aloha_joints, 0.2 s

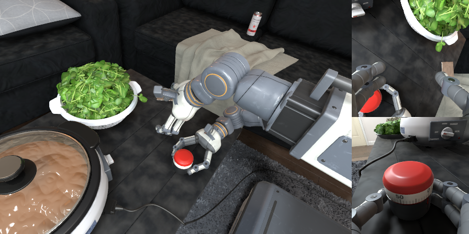R joints -5 55 117 86 -65 -31, 546 97 21, 23 93 -29, 97 -24 0, 57, tips 0 -38 146, 12 35 147, -12 35 147. L joints -4 90 25 7 -56 129, 630 106 194, 55 -13 -82, 47 -76 44, 73, tips 0 46 146, 12 -44 147, -12 -44 147. Torso joints 338. Camera 410 446 585, 34 -62 -70, -81 -57 12
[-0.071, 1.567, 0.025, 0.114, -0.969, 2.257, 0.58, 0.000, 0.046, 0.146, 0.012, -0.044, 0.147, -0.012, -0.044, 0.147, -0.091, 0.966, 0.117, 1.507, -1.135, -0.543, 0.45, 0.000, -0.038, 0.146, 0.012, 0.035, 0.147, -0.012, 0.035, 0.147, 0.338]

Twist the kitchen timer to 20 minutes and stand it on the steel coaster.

[-0.071, 1.567, 0.025, 0.115, -0.969, 2.257, 0.58, 0.000, 0.046, 0.146, 0.012, -0.044, 0.147, -0.012, -0.044, 0.147, -0.091, 0.969, 0.116, 1.506, -1.135, -0.540, 0.32, 0.000, -0.014, 0.139, 0.012, 0.017, 0.142, -0.012, 0.017, 0.142, 0.338]
